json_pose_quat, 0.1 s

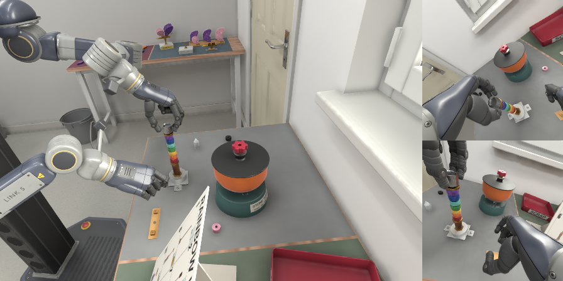R 504 -79 93, 1 37 -93, 100 -1 1, 29, tips 16 17 107, 16 78 108, 6 44 74, -10 40 66, -22 39 60. L 539 42 208, 0 0 -100, -97 -24 0, 30, tips 15 -24 125, 24 -69 125, 7 -69 125, -10 -40 66, -21 -40 58. Base. Camera 769 -540 585, -15 80 -58, 99 12 -8
{"right": {"position": [0.504, -0.079, 0.093], "rotation": [0.130, -0.696, -0.692, -0.138], "gripper": 0.029, "thumb": [0.016, 0.017, 0.107], "index": [0.016, 0.078, 0.108], "middle": [0.006, 0.044, 0.074], "ring": [-0.010, 0.040, 0.066], "little": [-0.022, 0.039, 0.060]}, "left": {"position": [0.539, 0.042, 0.208], "rotation": [0.001, -0.788, 0.616, -0.002], "gripper": 0.030, "thumb": [0.015, -0.024, 0.125], "index": [0.024, -0.069, 0.125], "middle": [0.007, -0.069, 0.125], "ring": [-0.010, -0.040, 0.066], "little": [-0.021, -0.040, 0.058]}, "base": [0.000, 0.000, 0.000]}

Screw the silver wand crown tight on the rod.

{"right": {"position": [0.504, -0.079, 0.094], "thumb": [0.015, 0.017, 0.107], "index": [0.017, 0.078, 0.108], "little": [-0.021, 0.039, 0.060]}, "left": {"position": [0.539, 0.042, 0.209], "rotation": [0.000, -0.814, 0.581, -0.002], "thumb": [0.014, -0.024, 0.125], "little": [-0.021, -0.040, 0.059]}}
